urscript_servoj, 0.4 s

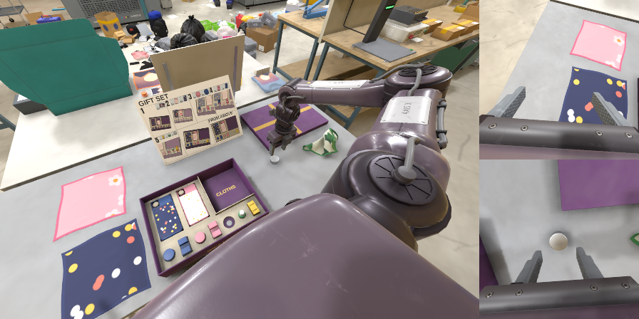R joints 88 84 -112 90 -66 0 -72, 384 -513 87, 0 1 -100, -21 -98 -1, 56. L joints 1 -2 27 133 65 -107 -88, 411 401 237, 64 0 -77, 0 -100 0, 110. Torso joints 818. Base. Head -41 53. Camera 110 -51 700, 45 -39 -80, -66 -75 0
servoj([1.5383, 1.4620, -1.9613, 1.5656, -1.1469, 0.0070, -1.2588]) # right
rq_move(125) # right
servoj([0.0201, -0.0424, 0.4785, 2.3294, 1.1429, -1.8596, -1.5319]) # left
rq_move(0) # left
set_torso([0.818])
set_base([0.000, 0.000, 0.0000])
set_head([-0.7177, 0.9270])

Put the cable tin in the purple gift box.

servoj([1.5397, 1.4067, -2.0947, 1.5180, -1.0083, 0.0257, -1.2442]) # right
rq_move(118) # right
servoj([0.0197, -0.0439, 0.4796, 2.3300, 1.1437, -1.8589, -1.5340]) # left
